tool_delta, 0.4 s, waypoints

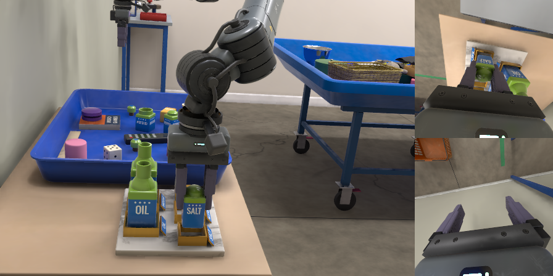R -307 274 1823, 0 100 0, 10 0 -100, 94. L 5 355 697, 0 100 0, -100 0 -10, 35. Base. Camera 441, 3 33 94, 100 -8 0

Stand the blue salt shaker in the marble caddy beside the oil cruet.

R500500500 L500499518500500500466 B500500500
